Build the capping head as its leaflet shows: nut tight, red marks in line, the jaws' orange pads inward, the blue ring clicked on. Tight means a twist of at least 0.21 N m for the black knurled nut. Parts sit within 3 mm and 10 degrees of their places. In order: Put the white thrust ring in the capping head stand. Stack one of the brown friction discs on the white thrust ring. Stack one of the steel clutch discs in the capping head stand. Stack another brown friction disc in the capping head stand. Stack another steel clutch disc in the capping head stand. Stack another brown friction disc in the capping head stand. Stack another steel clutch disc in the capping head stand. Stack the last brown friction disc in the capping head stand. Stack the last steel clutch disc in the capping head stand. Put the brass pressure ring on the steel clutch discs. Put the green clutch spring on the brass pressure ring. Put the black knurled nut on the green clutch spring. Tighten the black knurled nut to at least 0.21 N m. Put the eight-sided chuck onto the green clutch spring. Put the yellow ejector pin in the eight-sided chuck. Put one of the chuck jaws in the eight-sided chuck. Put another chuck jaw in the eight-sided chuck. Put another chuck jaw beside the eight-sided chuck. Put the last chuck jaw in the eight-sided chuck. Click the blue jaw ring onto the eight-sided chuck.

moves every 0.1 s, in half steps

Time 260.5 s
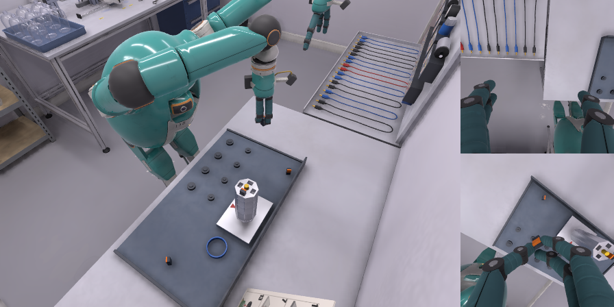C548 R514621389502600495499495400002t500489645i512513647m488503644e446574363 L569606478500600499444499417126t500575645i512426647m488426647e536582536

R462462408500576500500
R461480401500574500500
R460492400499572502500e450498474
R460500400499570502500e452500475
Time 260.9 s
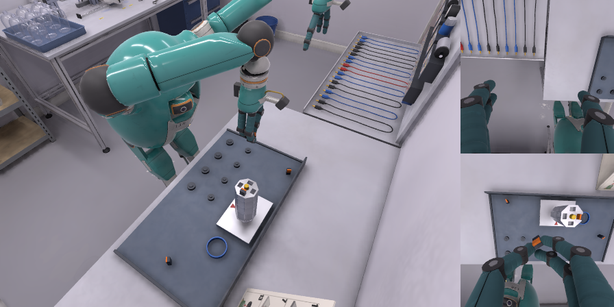C548 R505617368499600495446495416002t500489645i512513647m488503644e435573357 L569606477500600499444500417126t500575645i512426647m488426647e536582536

R460512400500566500500e454508471
R464526409500560500500
R473552432500552500500
R485568460500542500500
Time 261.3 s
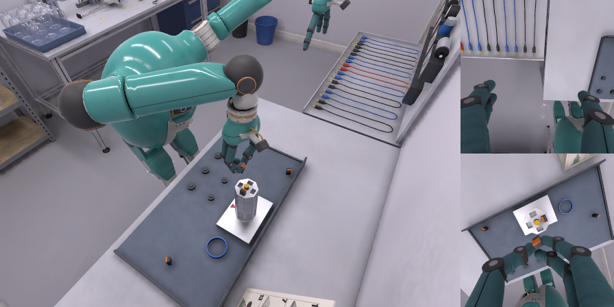C548 R498625351497600496416496446002t500489645i512513647m488503644e426576351 L568606477500600499444500417126t500575645i512426647m488426647e536582536

R493562483499528502500
R498540495499516502500
R502518501
hold
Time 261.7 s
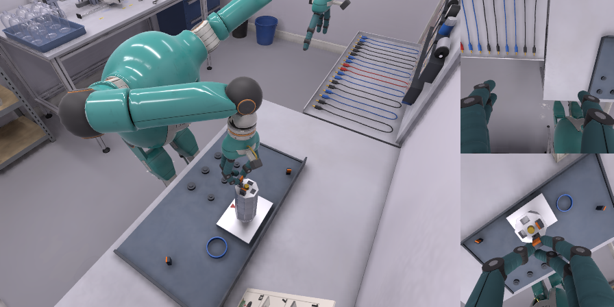C548 R498633350496600496410495456002t500489645i512513647m488503644e425579348 L569606477500600499444500417126t500575645i512426647m488426647e536582536

hold
hold
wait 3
R500504500496500500500t500504499i500489496
R502510501490500502500
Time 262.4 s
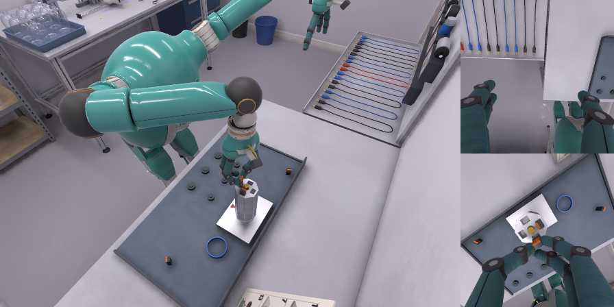C548 R498633350496600494411493456002t500488645i512512647m488503644e425579349 L569606477500600499444500417126t500575645i512426647m488426647e536582536

R502512501
R501512503496498500500t500506498m500499500
hold
R498502499
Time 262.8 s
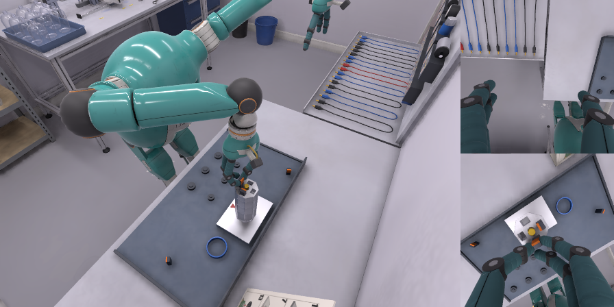C548 R498635350496599491411492455002t500488645i512512647m488502644e426579349 L569606477500600499444500417126t500575645i512426647m488426647e536582536

hold
hold
R500502500
R500506500
R500506500
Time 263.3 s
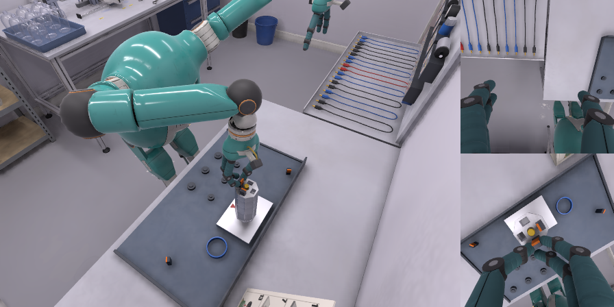C548 R498636350496599491411492455002t500488645i512512647m488502644e426579349 L569606477500600499444500417126t500575645i512426647m488426647e536582536

R500504500
R500502500
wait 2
Rt500505498i500492497
Rt500502499i500497499
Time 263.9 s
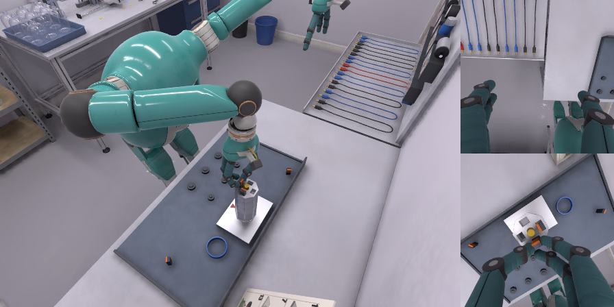C548 R498637350496599491411492455002t500488645i512512647m488502644e426579348 L569606477500600499444500417126t500575645i512426647m488426647e536582536

Rt500499500i500501500m500501500
Rt500498500i500502500m500503500
Rt500497500i500503500m500504500
Rt500496500i500503500m500505501
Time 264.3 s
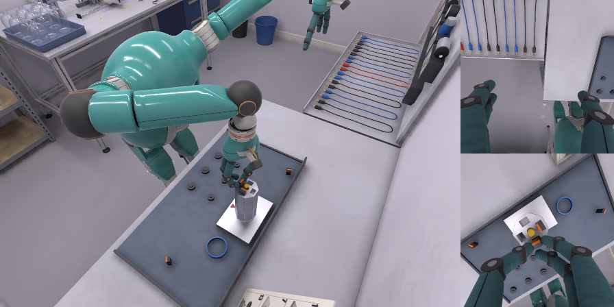C548 R498637350496599491411492455006t500486646i512514647m488504644e426579348 L569606477500600499444500417126t500575645i512426647m488426647e536582536

Rt500497500i500503500
Rt500499500i500501500m500507501
Ri500499500m500507501
Rm500507501
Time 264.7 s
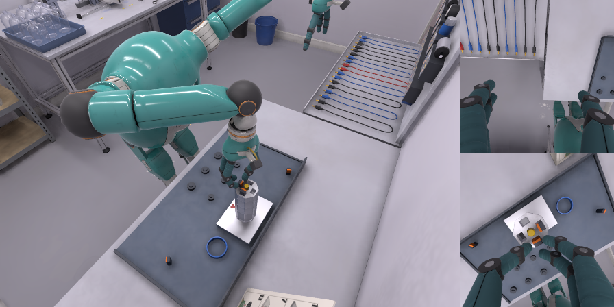C548 R498637350496599491411492455013t500483646i512516647m488510645e426579348 L569606477500600499444500417126t500575645i512426647m488426647e536582536

hold
Rm500503501
hold
R500492500
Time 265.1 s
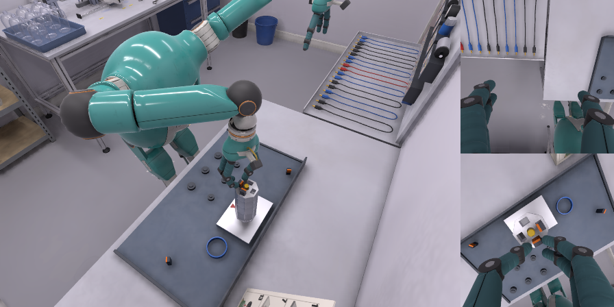C548 R498636350495599491411492455015t500483646i512515647m488515647e426579348 L569606477500600499444500417126t500575645i512426647m488426647e536582536

R500482500
R500478500
R500480500e503488508
R500488500
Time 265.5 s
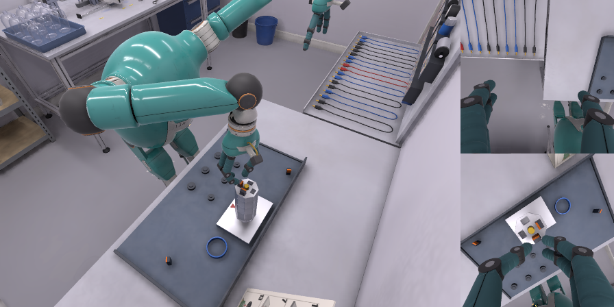C548 R498632350496599491411492455015t500483646i512515647m488515647e426578349 L569606477500600499444500417126t500575645i512426647m488426647e536582536

hold
hold
hold
R511500508502510501500t500497500i500503500m500504500
R524500519502524501500
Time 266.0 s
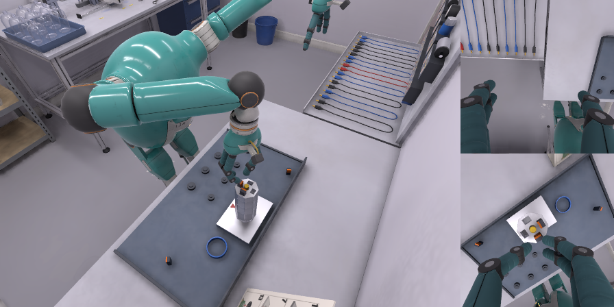C548 R499632351495600492409492460018t500482646i512517647m488517647e427577350 L568606477500600499444500417126t500575645i512426647m488426647e536582536

R542500536502548501500
R558500548502570501500
R566500555503586499500
R565500552504594497500e568494547
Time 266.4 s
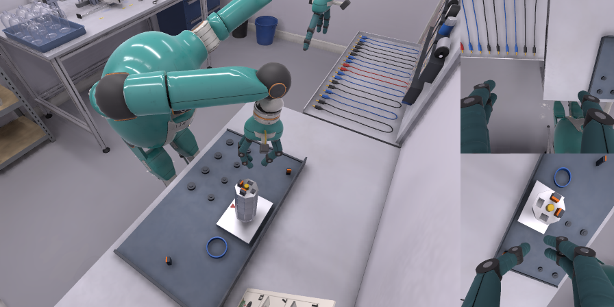C548 R512632361491600497401492514021t500480646i512518647m488519647e440576357 L569606478500600499444500417126t500575645i512426647m488426647e536582536

R560502549504596497500e559494547
R556502547504594497500e552500543
R554510544504596497500e547502540
R552516543504596497500e539506534
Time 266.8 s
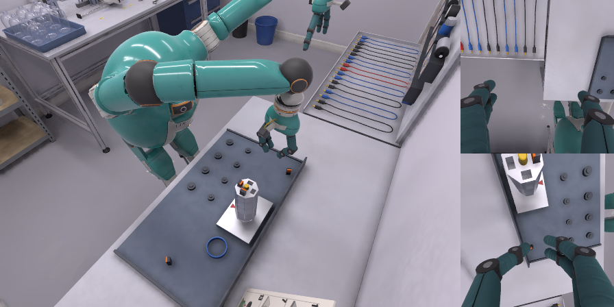C548 R524633372493600505435492576021t500480646i512518647m488519647e452576367 L569606477500600499444500417126t500575645i512426647m488426647e536582536

R550522542502596496500e532506530
R545532539502596496500e527506526
R541542535502596496500e520504522
R536552530502596496500
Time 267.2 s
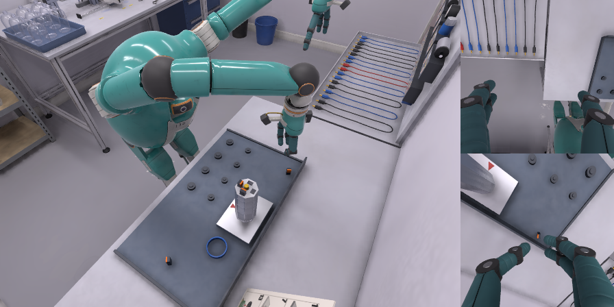C548 R534641380500600508501492600021t500480646i512518647m488519647e459578373 L569606477500600499444500417126t500575645i512426647m488426647e536582536

R530564525500594496500
R521574520499594497500
R513580514499590497500e512514504
R509578509499580497500
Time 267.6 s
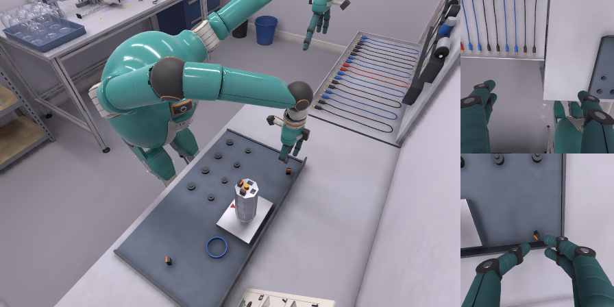C548 R538658384506600504564493576021t500480646i512518647m488519647e462580376 L569606478500600499444500417126t500575645i512426647m488426647e536582536

R503562504499558497500
R501538503501534498500
R500518500
R499506497500504500500
